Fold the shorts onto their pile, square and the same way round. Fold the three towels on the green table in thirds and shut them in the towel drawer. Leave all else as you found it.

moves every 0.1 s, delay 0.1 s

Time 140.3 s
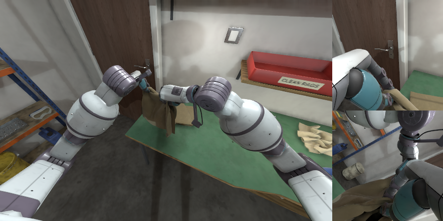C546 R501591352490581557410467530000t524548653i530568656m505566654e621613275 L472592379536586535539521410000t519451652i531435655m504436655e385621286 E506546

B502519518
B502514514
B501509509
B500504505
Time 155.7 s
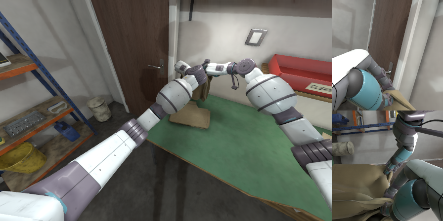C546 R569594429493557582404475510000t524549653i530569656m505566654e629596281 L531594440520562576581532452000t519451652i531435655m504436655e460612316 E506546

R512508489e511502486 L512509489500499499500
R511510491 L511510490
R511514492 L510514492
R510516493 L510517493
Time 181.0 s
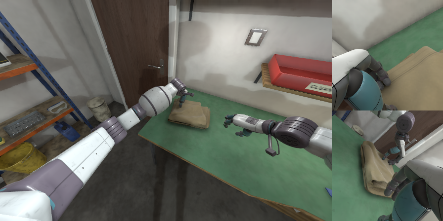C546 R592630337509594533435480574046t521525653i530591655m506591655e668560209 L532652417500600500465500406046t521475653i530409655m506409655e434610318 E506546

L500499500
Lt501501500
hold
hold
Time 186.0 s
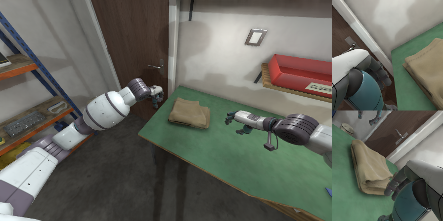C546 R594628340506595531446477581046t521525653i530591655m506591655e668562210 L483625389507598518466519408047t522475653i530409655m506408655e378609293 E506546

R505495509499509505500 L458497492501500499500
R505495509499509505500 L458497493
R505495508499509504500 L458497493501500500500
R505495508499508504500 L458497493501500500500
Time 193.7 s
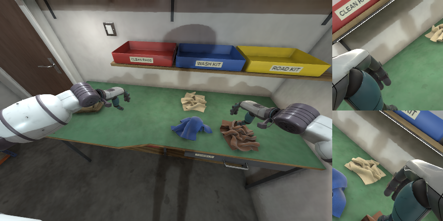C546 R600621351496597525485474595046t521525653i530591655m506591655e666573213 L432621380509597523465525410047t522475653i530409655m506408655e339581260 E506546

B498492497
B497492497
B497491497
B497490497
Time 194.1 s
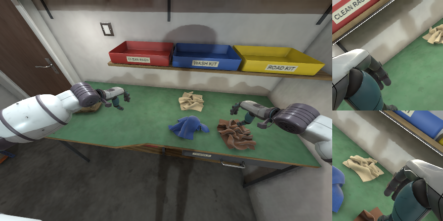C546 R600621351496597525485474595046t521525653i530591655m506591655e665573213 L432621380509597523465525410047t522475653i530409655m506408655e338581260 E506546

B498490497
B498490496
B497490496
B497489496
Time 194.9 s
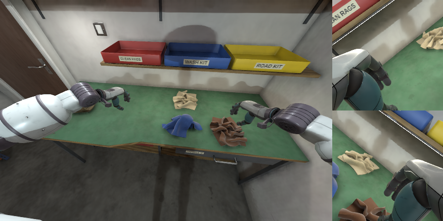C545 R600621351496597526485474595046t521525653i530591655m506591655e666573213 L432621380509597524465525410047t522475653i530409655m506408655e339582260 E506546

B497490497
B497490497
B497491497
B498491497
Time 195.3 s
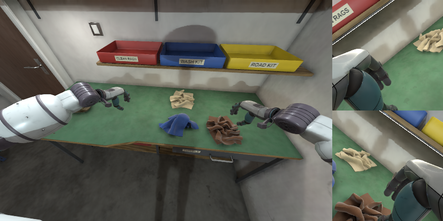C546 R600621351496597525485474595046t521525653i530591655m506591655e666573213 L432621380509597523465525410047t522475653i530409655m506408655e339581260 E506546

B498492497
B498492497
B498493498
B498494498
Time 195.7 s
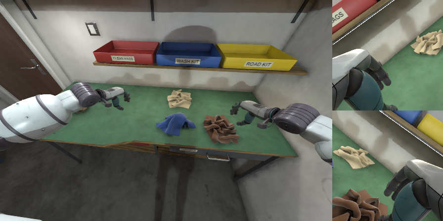C546 R600621351496597525485474595046t521525653i530591655m506591655e666573213 L432621380509597523465525410047t522475653i530409655m506408655e339581260 E506546

B498495498
B499495498
B499496499
B499497499
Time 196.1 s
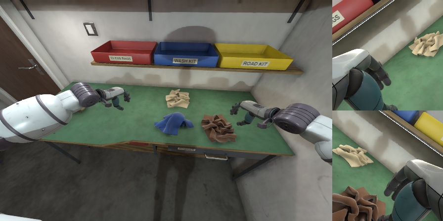C545 R600621351496597526485474595046t521525653i530591655m506591655e666573213 L432621380509597524465525410047t522475653i530409655m506408655e339582260 E506546

hold
B500499500
hold
hold
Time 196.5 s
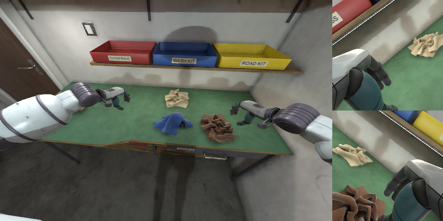C545 R600621351496597526485474595046t521525653i530591655m506591655e666573213 L432621380509597524465525410047t522475653i530409655m506408655e339582260 E506546

hold
hold
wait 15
E499501
E490506
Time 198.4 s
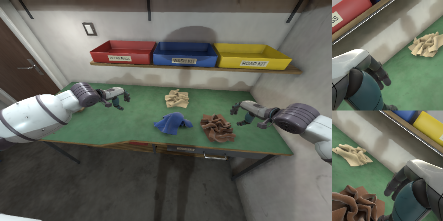C546 R600621351496597525485474595046t521525653i530591655m506591655e666573213 L432621380509597523465525410047t522475653i530409655m506408655e339581260 E506546

E479511
E474513
hold
hold
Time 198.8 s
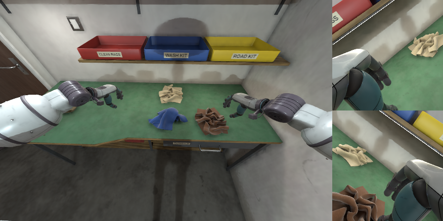C548 R590620359494597525477474594046t521525653i530591655m506591655e666572226 L420620375507597524472525407047t522475653i530409655m506408655e337581248 E501548

hold
hold
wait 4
Re497513497
Re493524496
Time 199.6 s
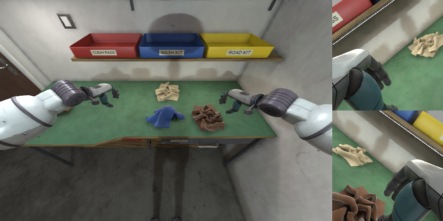C548 R587620361493597525475474593046t521525653i530591655m506591655e666572230 L417620373507597524474525407047t522475653i530409655m506408655e336580244 E500549

Re491530495
Re490531495
Re488534495
Re485535497
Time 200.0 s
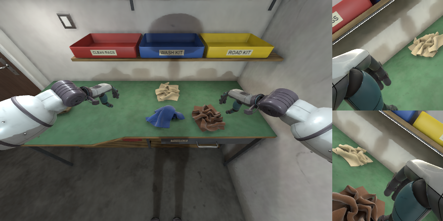C548 R587620361493597525475474593046t521525653i530591655m506591655e663583228 L417620373507597524474525407047t522475653i530409655m506408655e336580244 E500549

Re483536497
Re481537498
Re479538499
Re477538500
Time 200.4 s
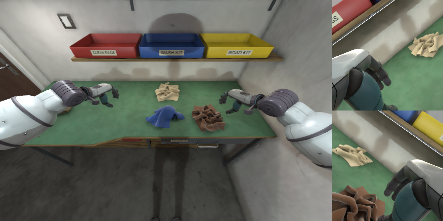C548 R587620361493597525475474593046t521525653i530591655m506591655e656598227 L417620374507597524474525407047t522475653i530409655m506408655e336580244 E500549

Re475537501
Re474536502
Re472536504
Re470535505
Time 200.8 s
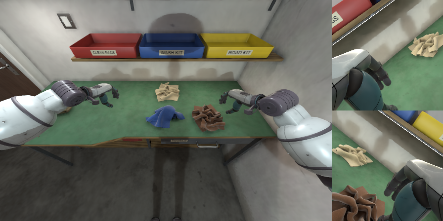C548 R587620361493597525475474593046t521525653i530591655m506591655e646614226 L417620374507597524474525407047t522475653i530409655m506408655e336580244 E500549

Re468533506
Re477522505
hold
hold
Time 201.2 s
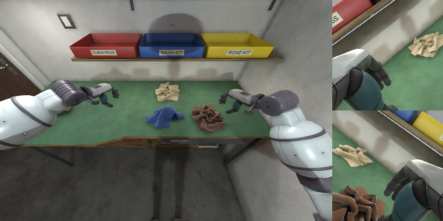C548 R587620361493597525475474593046t521525653i530591655m506591655e634627228 L417620373507597524474525407047t522475653i530409655m506408655e336580244 E500549

R500500500
hold
hold
B497500500
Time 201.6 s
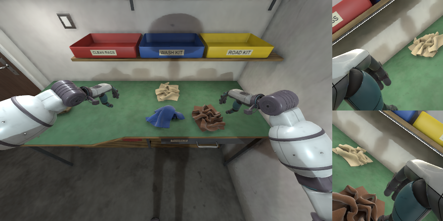C548 R587620361493597525476474593046t521525653i530591655m506591655e634627228 L417620373507597524474525407047t522475653i530409655m506408655e336580244 E500549

B487500500
B473500500
B459500500
B448500501
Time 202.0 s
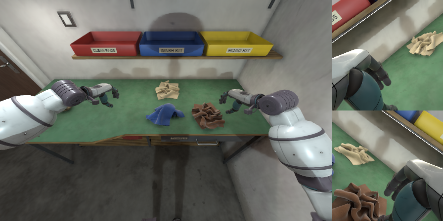C549 R587621360493597524475475594046t521525653i530591655m506591655e634626229 L417621373507597523474524406047t522475653i530409655m506408655e336580244 E500549

B441500501
B439499501
B442499500
B449500500
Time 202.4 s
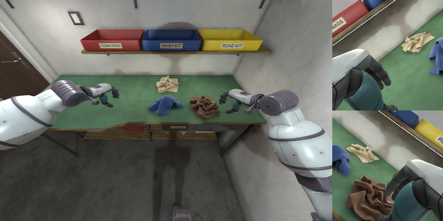C548 R587620361493597525475474593046t521525653i530591655m506591655e634627232 L417620374507597524474525407047t522475653i530409655m506408655e336580248 E500549

B461500500
B475500501
B490500501
hold
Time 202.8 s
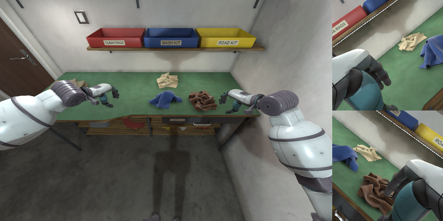C548 R587619361493596526476474593046t521525653i530591655m506591655e634627231 L417619374507597525475526407047t522476653i530409655m506408655e336581247 E500549

hold
hold
hold
hold
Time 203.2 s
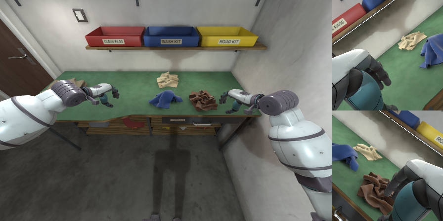C549 R587620360493597525476475594046t521525653i530591655m506591655e634627228 L417620373507597524474525407047t522475653i530409655m506408655e336580243 E500549

hold
hold
hold
hold
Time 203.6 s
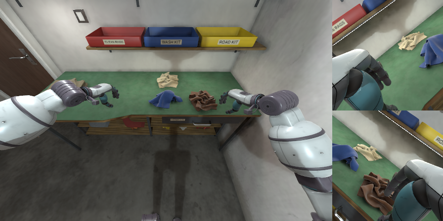C548 R587620361493597525476474593046t521525653i530591655m506591655e634627228 L417620373507597524474525407047t522475653i530409655m506408655e336580244 E500549

hold
R499506498503501500500
R497515498506503501500
R495525497510504502500
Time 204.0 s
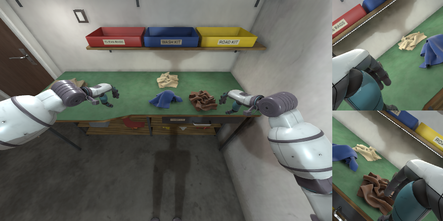C548 R587622360493596527476472593046t521525653i530591655m506591655e633628227 L417620373507597524474525407047t522475653i530409655m506408655e336580244 E500549

R494529496513505502500
R493533494513505502500
R493534494514505502500
R493536494514505502500
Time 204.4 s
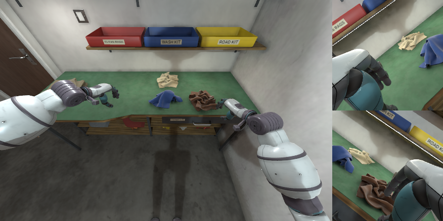C548 R584634360493590544484456588046t521525653i530591655m506591655e621638213 L417620373507597524474525407047t522475653i530409655m506408655e336580244 E500549

R493537494514506502500
R493537494514506502500
R492538494513505502500
R493539495512504501500
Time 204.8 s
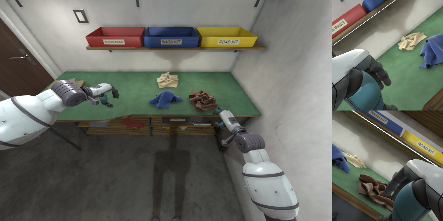C548 R581648358494579561492439579046t521525653i530591655m506591655e603647196 L417620373507597524474525407047t522475653i530409655m506408655e336580244 E500549

R493540495511503500500
R493541495510503500500
R493541495510503501500
R493542494510503501500
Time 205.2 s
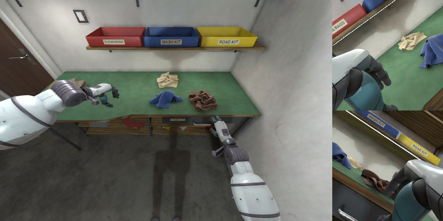C548 R578665356496568573496427568046t521525653i530591655m506591655e590650186 L417620373507597524474525407047t522475653i530409655m506408655e336580244 E500549

R492543494510503500500
R493540495509503500500
R494535496508502500500
R496526497506502500500
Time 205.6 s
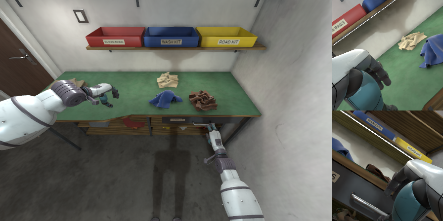C548 R575681354499557582499418557046t521525653i530591655m506591655e583652183 L417620373507597524474525407047t522475653i530409655m506408655e336580244 E500549

R497519498504501501500
R498510499
R500503500500500500500
hold
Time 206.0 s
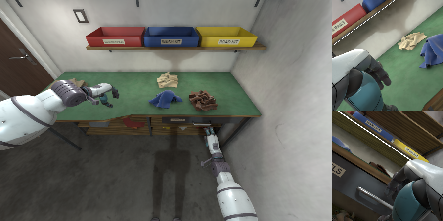C548 R574688354500553585500415553046t521525653i530591655m506591655e580653184 L417620373507597524474525407047t522475653i530409655m506408655e336580244 E500549

hold
R498499503502500500500t500501500i500499500m500499500
R497498508504500500500
R495497513506501500500
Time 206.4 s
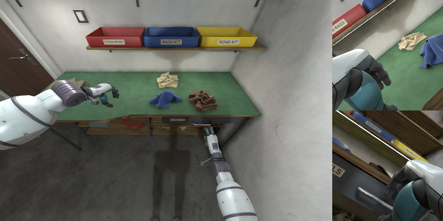C548 R574688355500551586500414551045t521525653i530591655m506591655e580653185 L417620373507597524474525407047t522475653i530409655m506408655e336580244 E500549

R494497516507501500500
R494500518508500500500
R496500519508500499500
R498502520506500499500
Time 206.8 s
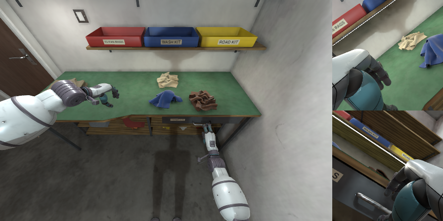C548 R572686362500542591500409542044t521526653i530590655m506590654e578655192 L417620373507597524474525407047t522475653i530409655m506408655e336580244 E500549

R499503521503500500500
R499504520
R499504517
R500504513500500500500
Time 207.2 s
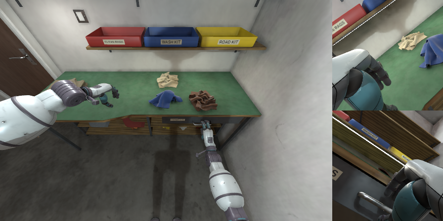C548 R571687370501538593500407538044t521526653i530590655m506590654e577657202 L417620373507597524474525407047t522475653i530409655m506408655e336580244 E500549

R500503510
R500502505
hold
hold
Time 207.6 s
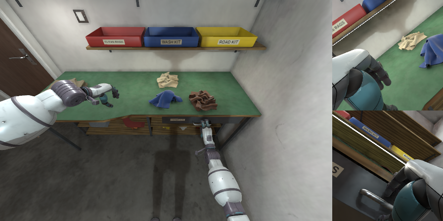C548 R571688374501538593500407538044t521526653i530590655m506590654e577658207 L417620373507597524474525407047t522475653i530409655m506408655e336580244 E500549

hold
Rt500504500i500495500m500496500
Rt500505500i500494500m500495500
Rt500505500i500493500m500495500
Rt500504500i500493500m500495500
Rt500504500i500493500m500495500
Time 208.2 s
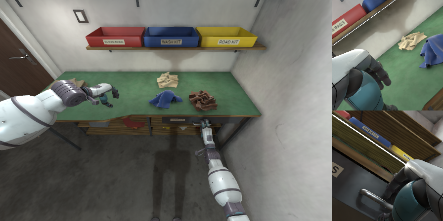C548 R571688374501538593500407538035t522530653i530585655m506586654e577658207 L417620373507597524474525407047t522475653i530409655m506408655e336580244 E500549

Rt500504500i500493500m500495500
Rt500504500i500493500m500495500
Rt500504500i500493500m500495500
Rt500505500i500493500m500495500
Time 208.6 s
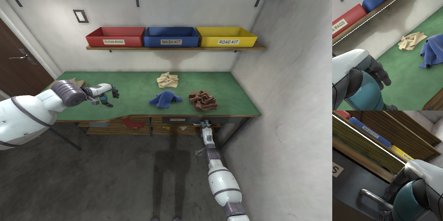C548 R571688374501538593500407538023t522534653i530576655m506580655e577658207 L417620373507597524474525407047t522475653i530409655m506408655e336580244 E500549

Rt500505500i500493500m500495500
R500501499t500505500i500498499m500495500
Rt500505500m500495500
Rt499505500m500495500
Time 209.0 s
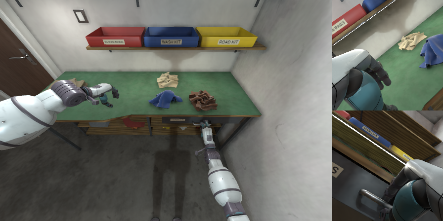C548 R571688374501537593500407537012t522540653i530571656m506574655e577658207 L417620373507597524474525407047t522475653i530409655m506408655e336580244 E500549

Rt499505500m500499500
Rt500503500m500500499
Rt501512496i500490497m500494497
R500500500t503523491i499482493m501489495
Rt504532486i499476490m501485494
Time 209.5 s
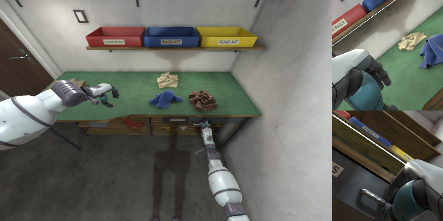C548 R571689374501538593500407538008t522545654i530573655m506573655e577658207 L417620373507597524474525407047t522475653i530409655m506408655e336580244 E500549

Rm501487494
R500500497
R500500495t504531486
R500500493
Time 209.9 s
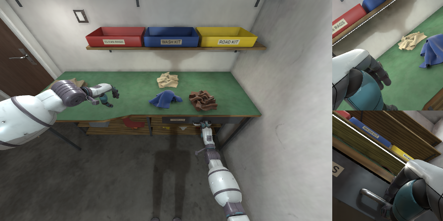C548 R571689373501538593500407538005t521546653i529571655m506572655e577658207 L417620373507597524474525407047t522475653i530409655m506408655e336580244 E500549

R500500493
R500499493
R500499493
R500500492
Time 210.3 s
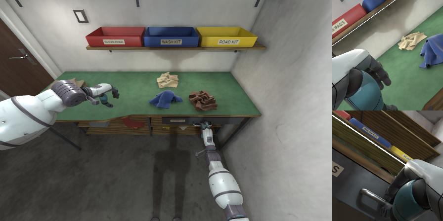C548 R571689371501538593500407538005t521546653i529571655m506571655e577657204 L417620373507597524474525407047t522475653i530409655m506408655e336580244 E500549

R500500492
R500499492
R500499493
R500500493
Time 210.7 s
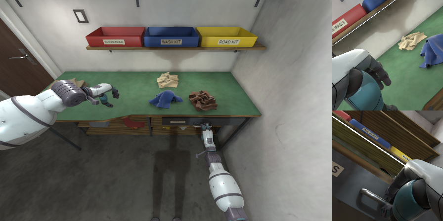C548 R571689369501538593500407538005t521546653i529571655m506571655e577657202 L417620373507597524474525407047t522475653i530409655m506408655e336580244 E500549

R500500493
R500499492
R500499492
R500499492
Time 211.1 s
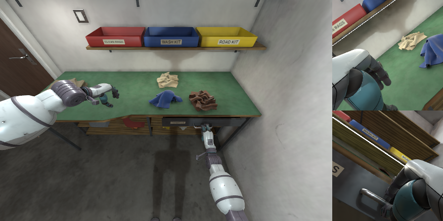C548 R571689366501538593500407538005t522546653i529571655m506572655e577657200 L417620373507597524474525407047t522475653i530409655m506408655e336580244 E500549

R500499493
R500500494
hold
hold
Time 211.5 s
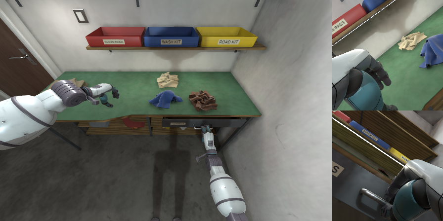C548 R571689364501538593500407538005t522546653i529571655m506572655e577657197 L417620373507597524474525407047t522475653i530409655m506408655e336580244 E500549

hold
R500499495
R500499490
R500499484
R500499479
